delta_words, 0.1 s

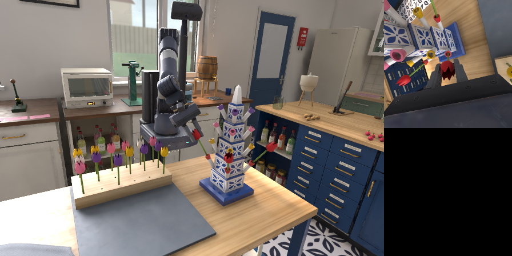R 38 333 834, 53 84 -14, -78 42 -46, 29. Base. Camera 553, 2 34 94, 100 -5 0

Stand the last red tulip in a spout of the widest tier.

R right 0 open 23 B500500500
